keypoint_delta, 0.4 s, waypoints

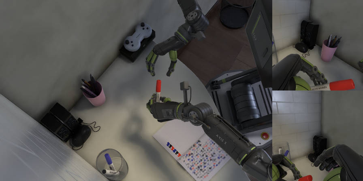R -8 1019 507, -20 72 -66, -96 -29 -4, 44, tips 15 18 124, 21 76 126, 4 76 126, -12 82 122, -27 85 110. L -29 1086 430, -21 70 68, 95 -2 31, 8, tips 7 -30 124, 28 -49 125, 9 -56 125, -10 -38 58, -21 -41 53. Camera 1259, -9 91 39, 100 10 0

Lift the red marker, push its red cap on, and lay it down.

R501480577496498501505501501t500500500i500500500m500501500r500495500l500493500 L486514531509528465524527473t512467488i491514493m496517491r500500500l500500501
